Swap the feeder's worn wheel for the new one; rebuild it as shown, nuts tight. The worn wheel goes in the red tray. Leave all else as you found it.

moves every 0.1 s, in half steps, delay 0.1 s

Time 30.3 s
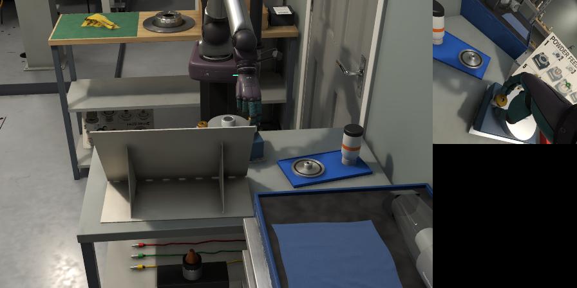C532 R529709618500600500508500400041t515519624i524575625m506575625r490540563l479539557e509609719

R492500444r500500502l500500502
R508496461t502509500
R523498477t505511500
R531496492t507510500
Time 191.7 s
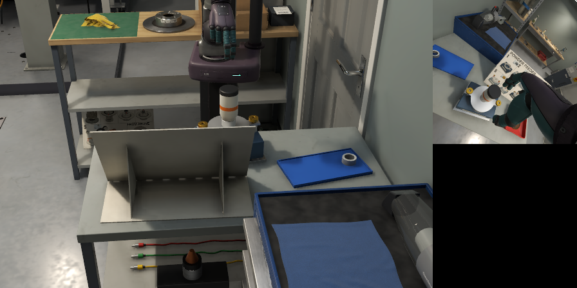C532 R510656630500600500509500400072t515503624i524590625m507590625r490540566l479539560e504601746

done
